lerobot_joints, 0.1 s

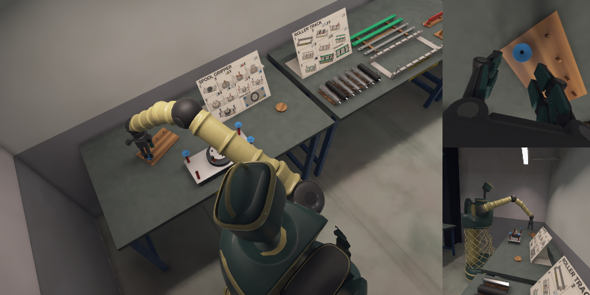R joints 119 -10 9 69 -5 -49 -33, 908 -25 950, 0 -1 -100, 75 -66 0, 55. Torso joints 707. Base. Camera -115 219 2289, 45 -33 -83, -70 -71 -11
{"j1.pos": 118.7, "j2.pos": -9.9, "j3.pos": 9.1, "j4.pos": 69.3, "j5.pos": -4.7, "j6.pos": -49.4, "j7.pos": -32.5, "grip.pos": 49, "t1.pos": 706.9, "forward.pos": 0.0, "left.pos": 0.0, "turn_left.pos": 0.0}

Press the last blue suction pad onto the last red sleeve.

{"j1.pos": 115.8, "j2.pos": -10.6, "j3.pos": 8.9, "j4.pos": 64.7, "j5.pos": -4.8, "j6.pos": -50.5, "j7.pos": -32.2, "grip.pos": 49, "t1.pos": 706.9, "forward.pos": 0.0, "left.pos": 0.0, "turn_left.pos": 0.0}
